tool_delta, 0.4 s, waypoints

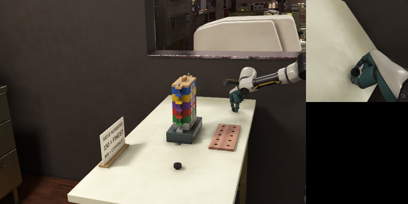R 397 599 1694, -1 100 0, -19 0 98, 12, tips 15 27 124, 15 66 125, 6 43 73, -10 40 65, -21 39 58. Base. Camera 1375, -1 31 95, 100 5 0

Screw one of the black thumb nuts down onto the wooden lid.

R515494466501499491488t501516496i502485496m500500496r500500496l501501496 B500500500
